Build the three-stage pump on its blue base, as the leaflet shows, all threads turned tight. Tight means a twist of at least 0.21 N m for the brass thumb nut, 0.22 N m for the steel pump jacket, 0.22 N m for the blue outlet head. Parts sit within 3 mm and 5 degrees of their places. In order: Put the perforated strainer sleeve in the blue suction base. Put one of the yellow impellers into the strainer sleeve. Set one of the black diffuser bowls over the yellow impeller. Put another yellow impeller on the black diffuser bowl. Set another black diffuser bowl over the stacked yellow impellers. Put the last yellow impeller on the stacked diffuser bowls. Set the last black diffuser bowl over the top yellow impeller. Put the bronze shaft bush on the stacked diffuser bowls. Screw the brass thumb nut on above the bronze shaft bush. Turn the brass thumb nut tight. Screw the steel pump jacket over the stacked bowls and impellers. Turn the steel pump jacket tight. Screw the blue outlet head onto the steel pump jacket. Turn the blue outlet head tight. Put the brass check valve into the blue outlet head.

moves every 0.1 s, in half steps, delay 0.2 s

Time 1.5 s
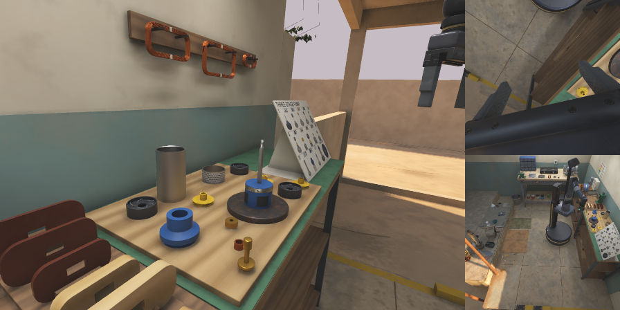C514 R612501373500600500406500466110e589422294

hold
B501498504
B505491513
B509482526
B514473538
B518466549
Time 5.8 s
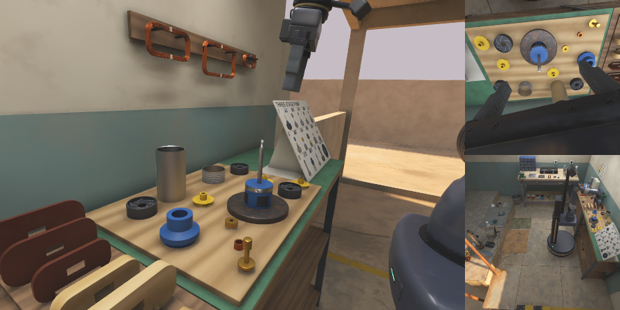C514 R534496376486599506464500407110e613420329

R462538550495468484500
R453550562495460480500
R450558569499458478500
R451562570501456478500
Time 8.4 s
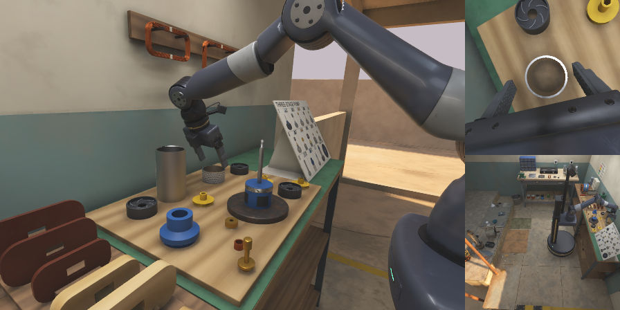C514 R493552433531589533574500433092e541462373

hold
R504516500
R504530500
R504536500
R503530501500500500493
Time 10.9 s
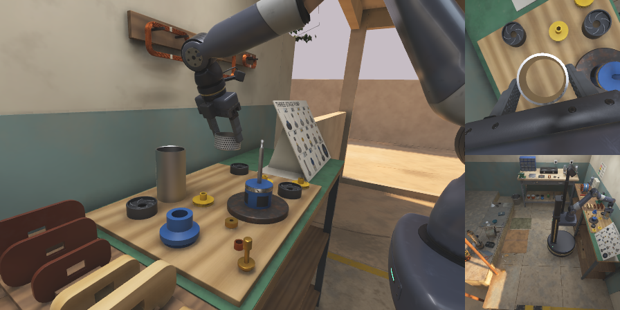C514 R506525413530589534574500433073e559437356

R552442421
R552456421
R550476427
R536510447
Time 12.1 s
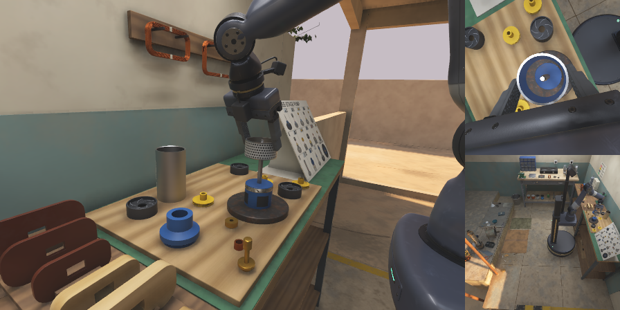C514 R523528386531589533574500432073e571428345

R500536500
R500518500
R503504501
R503500501
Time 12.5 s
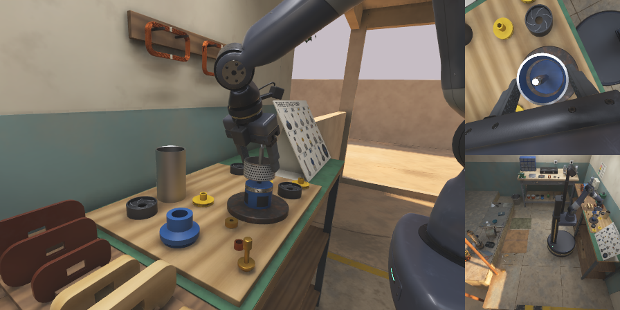C514 R523540386531589533574500432073e565431347

hold
hold
hold
R504506500500500500504
R504516500
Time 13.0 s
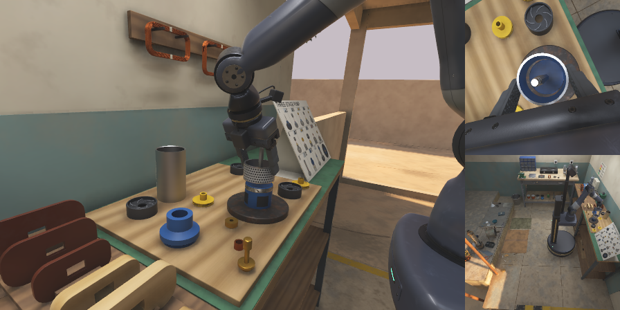C514 R523541386531589533574500432073e565431347

R504524500
R502528499
R502534499
R502540499
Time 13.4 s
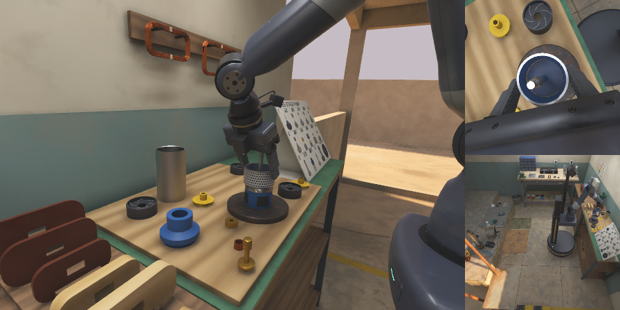C514 R524544386531589533574500432073e563432347

R501540502
R501536502
R501526502
R502514499
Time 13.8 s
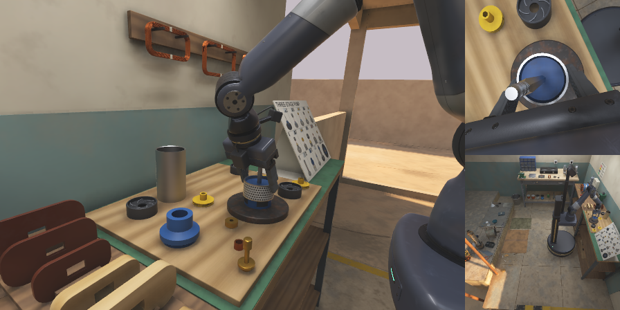C514 R524552386531589533574500432073e558436349

R502506499
hold
hold
R503498501500500500511
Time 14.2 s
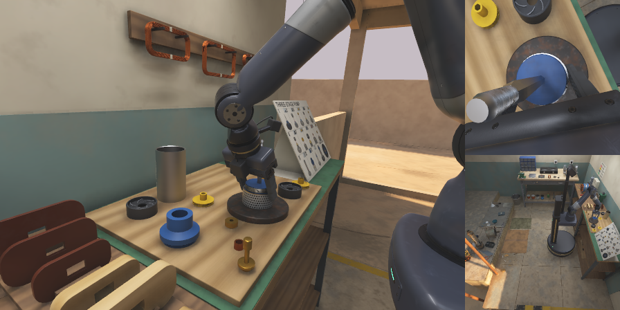C514 R523556386531589533574500432073e556438350

hold
hold
hold
R502496499
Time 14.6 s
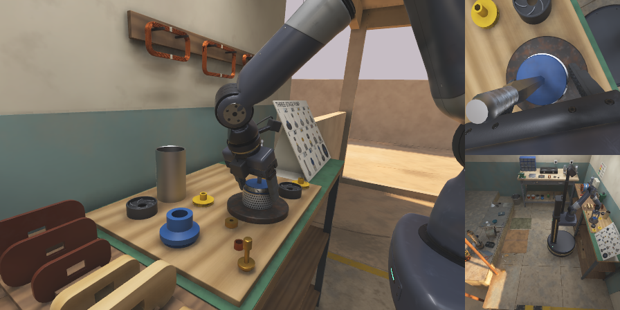C514 R524556386531589533574500432084e556437350

R502478499
R503456501
R501436502
R501426502
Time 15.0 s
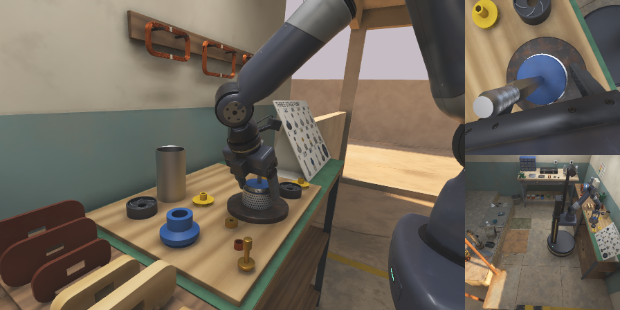C514 R524553386531589533574500432084e559435349

R502422499
R502422499
R503422501
R504422502
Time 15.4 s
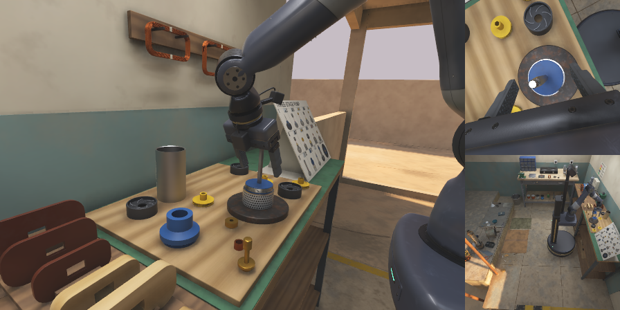C514 R523539386531589533574500433084e566431346

R504430507
R505442516
R510472538
R517506562498500501500
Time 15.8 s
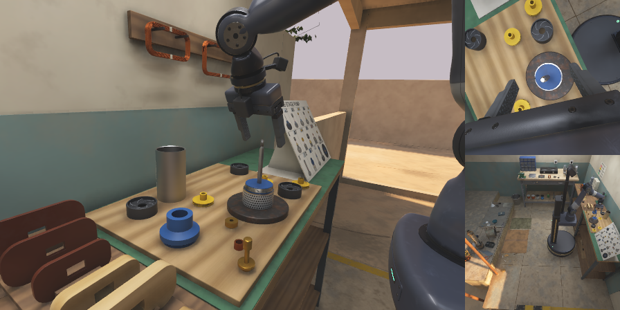C514 R524521387530589533574500433084e576426344

R518536575
R518554580499500503460
R517566578499500503460
R519570577499500503460
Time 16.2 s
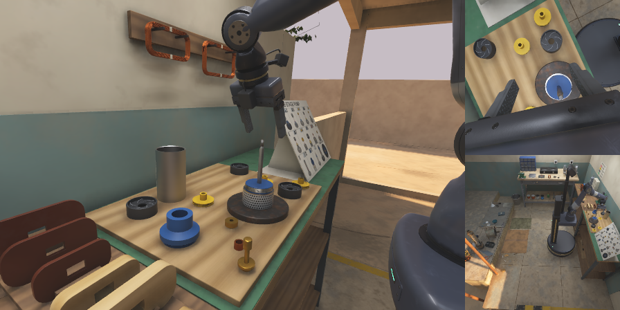C514 R527524400530590532574499432084e574428350

R518572571499500503465
R516574567499500503500
R517574564498500501500
R514566556
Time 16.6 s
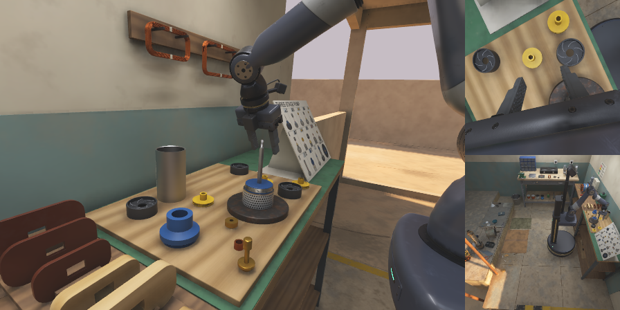C514 R531540417528591531574500432048e567434362

R510552538
R506536522
R503516510
hold
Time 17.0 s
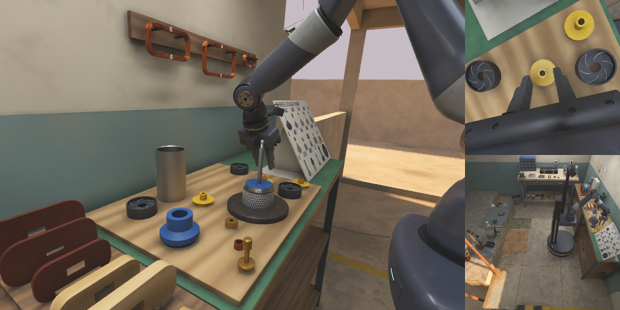C514 R534553427528591530573499432036e562441370

hold
R503512498
R503524498
R503528498
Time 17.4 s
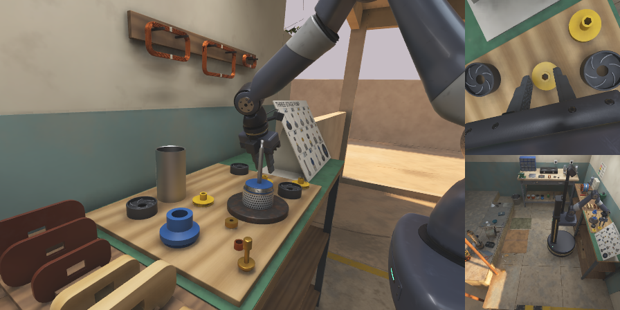C514 R534555428528591530574500432036e562441371

R503524498499500503493
R503518498
R503508501
R502502499
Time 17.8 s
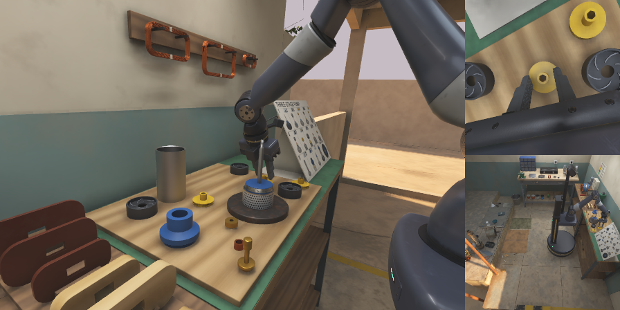C514 R534560427528591530574500432034e560443373

hold
R502500499500500500482
hold
hold
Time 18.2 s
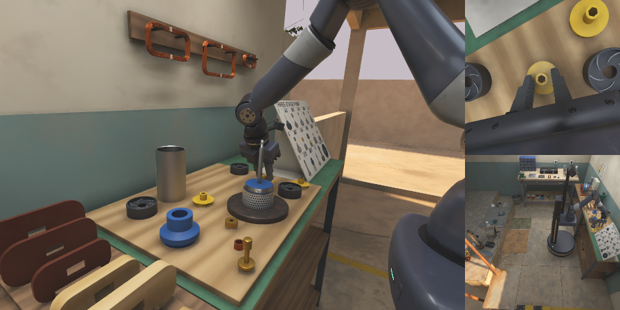C514 R534562427527591530574500432025e560444373

hold
R500494500500500500492
R500476500500500500492
R501452497
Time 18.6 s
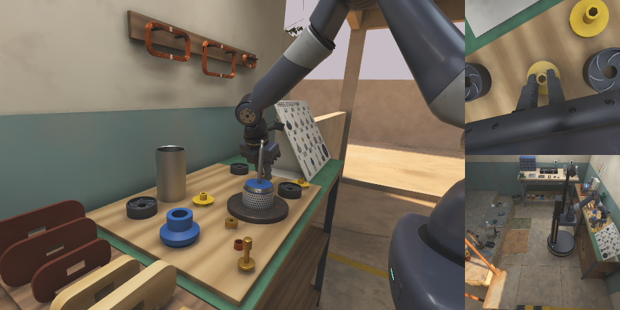C514 R534562427527591530574500432017e560444373

R500428493
R500410488
R497402479
R494402469
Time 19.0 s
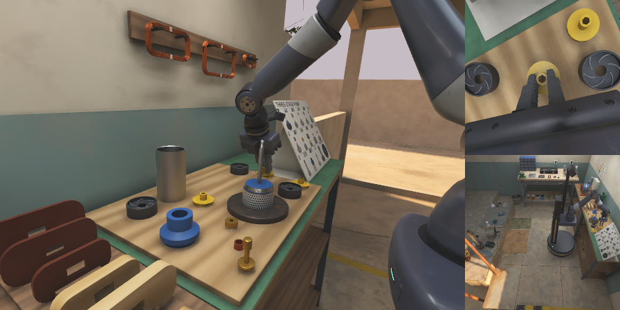C514 R534552427527591530574500432016e564439369

R492410458
R490416448500502500500
R486426436500504500500
R483438427
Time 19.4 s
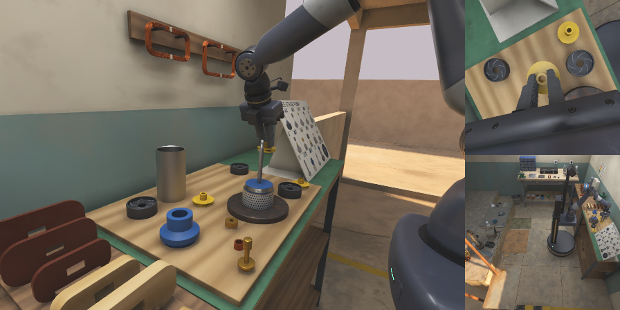C514 R532529419527591530574500432016e574429357

R481452416499502498500
R481464412499504498500
R482478413
R482492420498502501500
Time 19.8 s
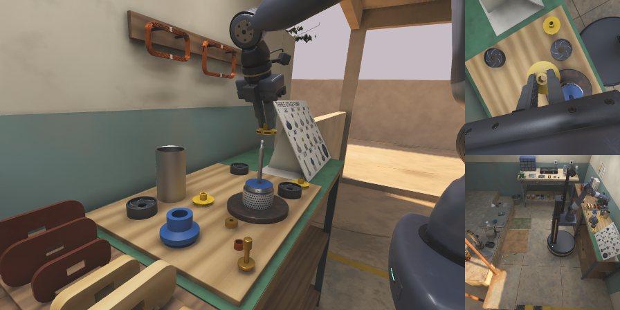C514 R528518405528591530572500431016e578426349

R485504439498502501500
R492510463
R497508483
hold
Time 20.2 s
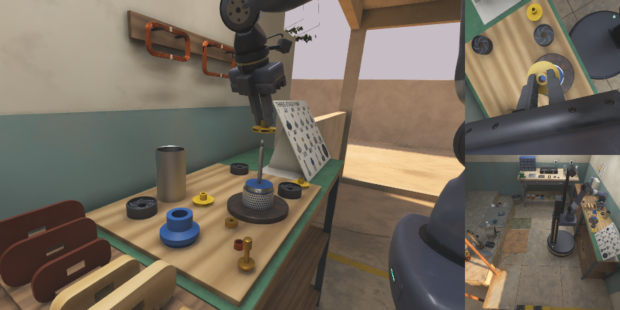C514 R524515387529591529571500429016e578425343

hold
hold
hold
hold
hold
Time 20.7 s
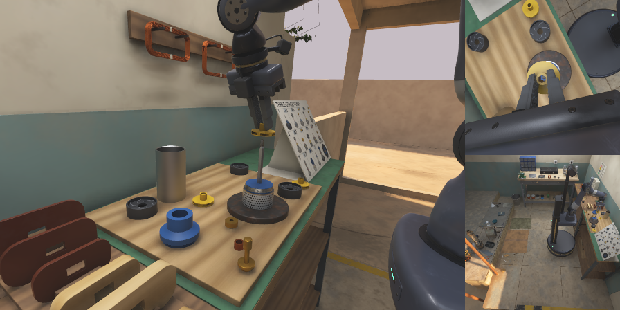C514 R523516386529591529571500429016e578425343

R501500502
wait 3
R503510501500500500504
R503518501
R503524501
R502526499
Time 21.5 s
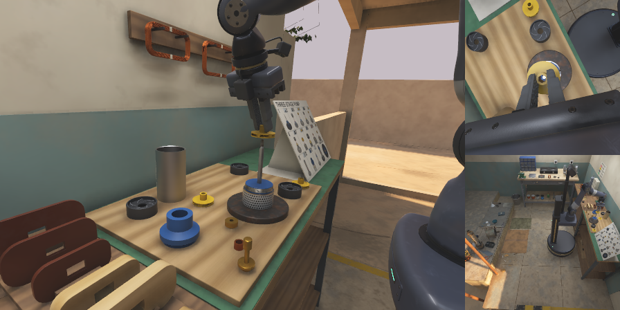C514 R523518386529591529571500429017e578425343

R502526499
R500528500
R501540502
R503554501
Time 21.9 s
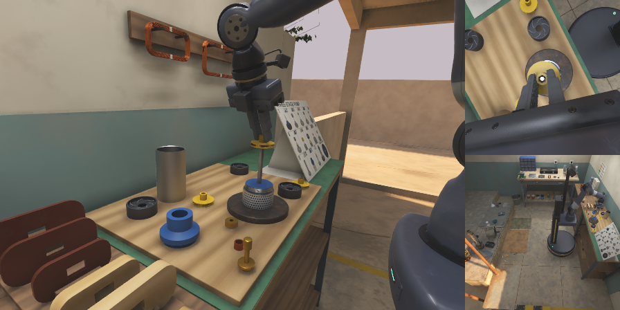C514 R523524386529591529571500429017e575427344

R503560501
R503560501
R503556501
R502548499
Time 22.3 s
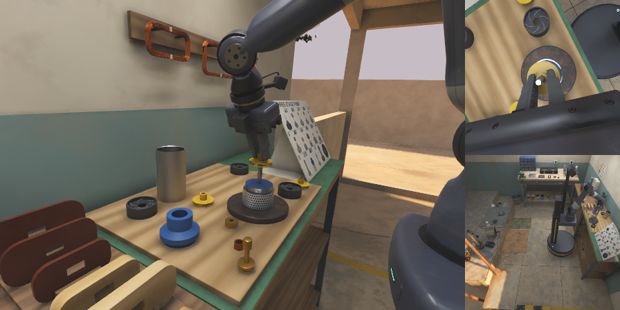C514 R523537386529591529571500429017e568430347

R500534500
R501520502
R503508501
hold
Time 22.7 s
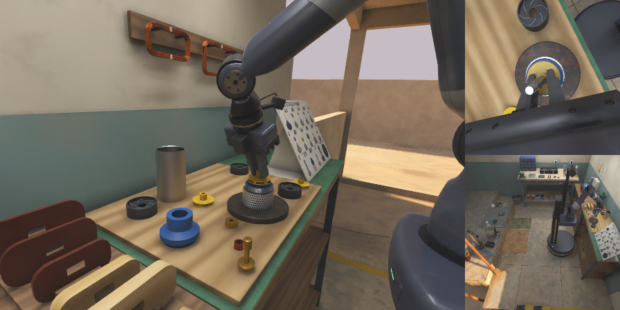C514 R523545386529591529571500429017e564432348

hold
R502500499500500500511
hold
hold
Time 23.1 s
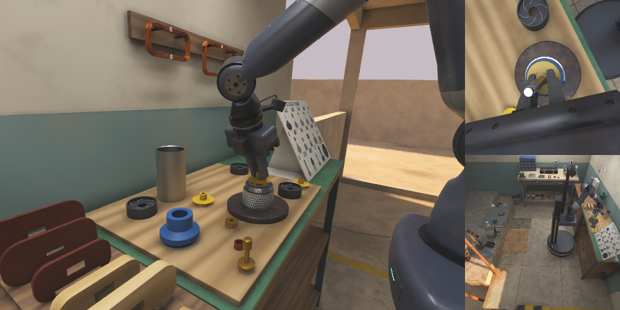C514 R523545386529591529571500429017e564432348

hold
R501486502
R501466502
R503444501
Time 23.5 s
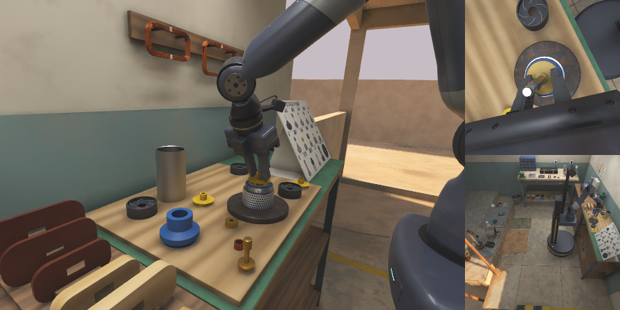C514 R523545386529591529571500429028e564432348

R504430500
R502424499500500500540
R502424499500500500540
R508438507500500500540
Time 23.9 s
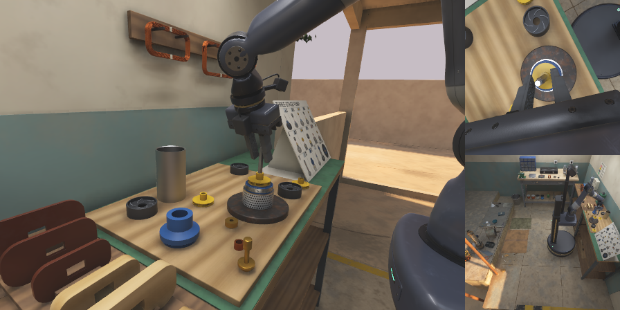C514 R524533386529591529571500429028e570429346

R524462521500500500540
R540492537500498500536
R557522550
R565546557500498500500
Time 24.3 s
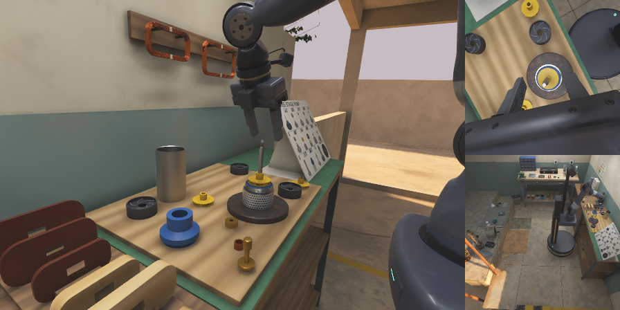C514 R528522390528591529571500430066e579425345

R565560557500496500500
R558570552
R552576546502498499500
R544580539502498499500
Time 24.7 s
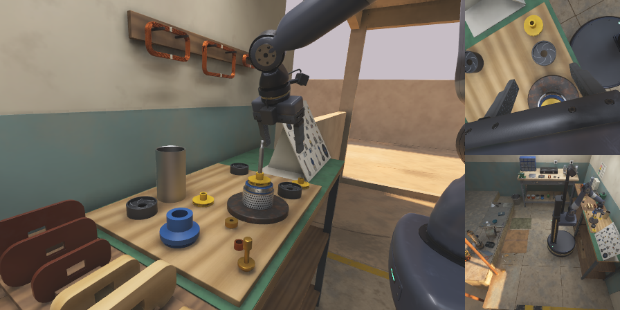C514 R540532401528592529573500431084e580425348

R533580529
R522568517500498500500
R511548507
R504526502
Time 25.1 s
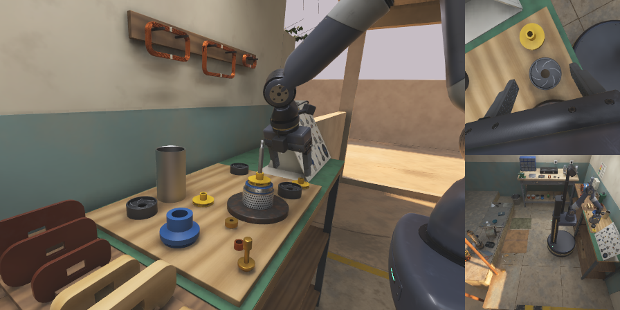C514 R549551408528591530573500432084e573430359

hold
hold
hold
hold
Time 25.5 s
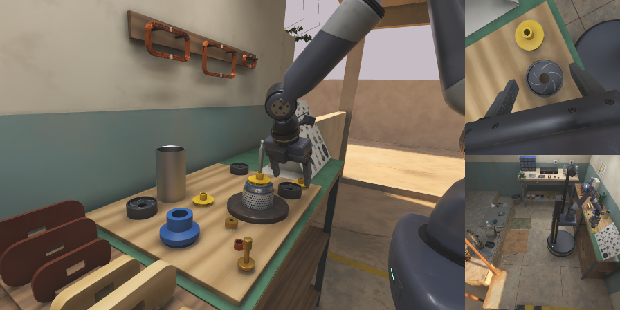C514 R549555409528591530574500432084e571432361

R500514500
R499528498
R499532498
R502528499500500500493
R502518499
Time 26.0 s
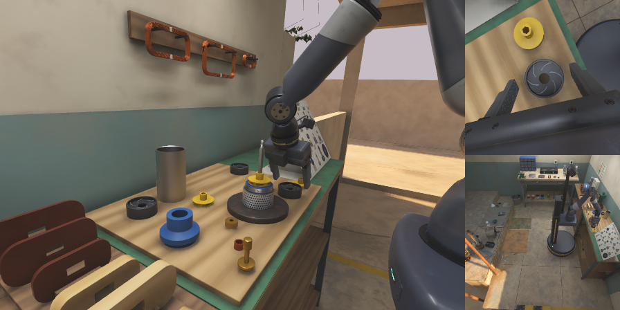C514 R549558409528591530574500432084e569433362

R502510499
hold
hold
R500498500500500500482
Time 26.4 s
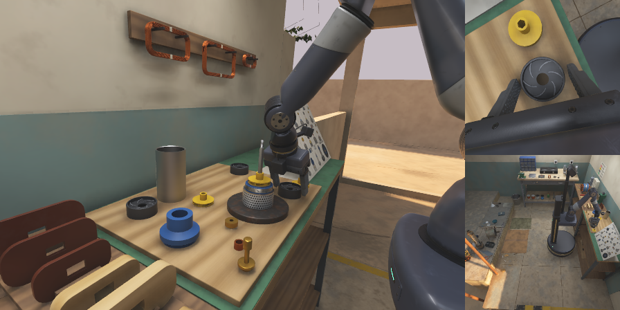C514 R549562408528591530574500432077e566436364

hold
hold
hold
R502496499500500500490
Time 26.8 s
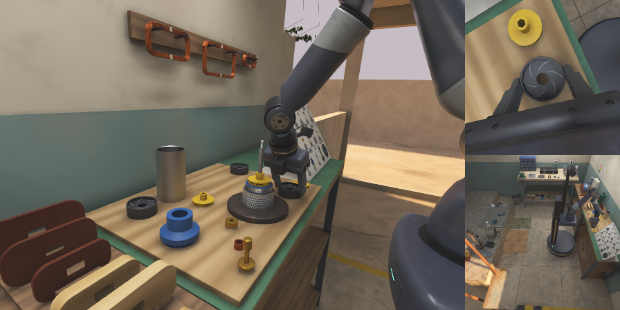C514 R549562408528591530574500432065e566436364

R502480499500500500490
R502456499500500500490
R499430498
R496412493
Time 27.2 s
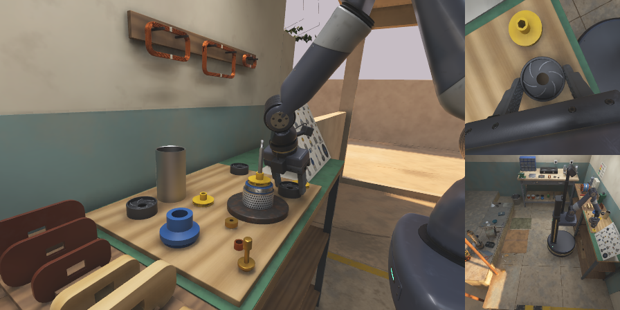C514 R549559408528591530574500432065e569433362

R491404489
R486406485
R479410480
R473412474
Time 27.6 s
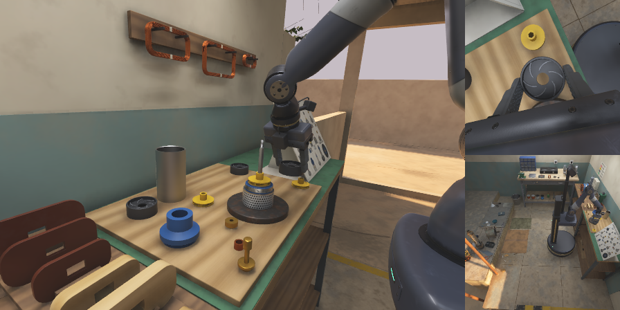C514 R548543407528591530574500433065e578427354

R465418467
R456426461
R448438454
R442454448
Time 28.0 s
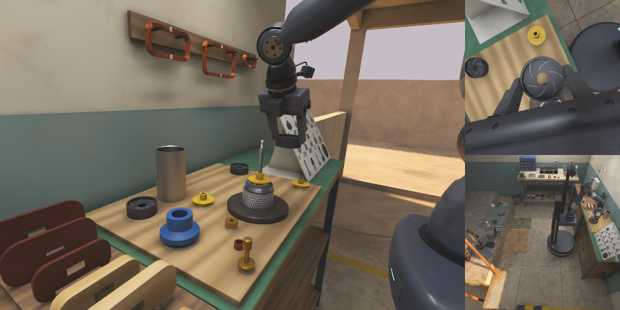C514 R541524402528591530574500433065e585424346

R441478446
R447500452
R465518467
R484524484
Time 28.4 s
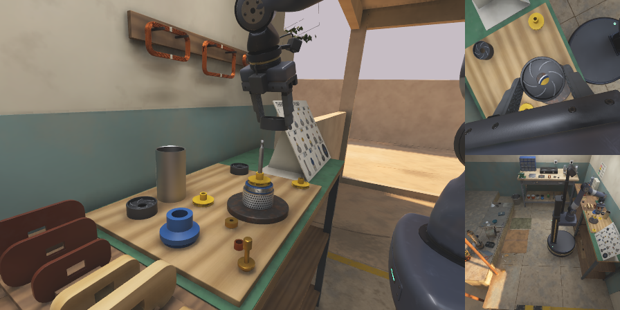C514 R527514389528591530574500432065e581424343

R495516496
hold
hold
R501508502501500502504
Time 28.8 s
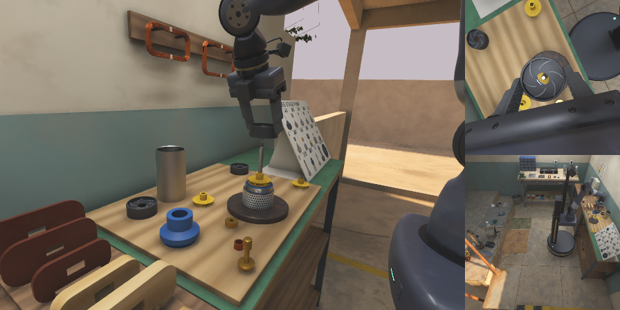C514 R524518386528591530574500432065e578425343

R501520502
R501534502
R501544502
R500552500
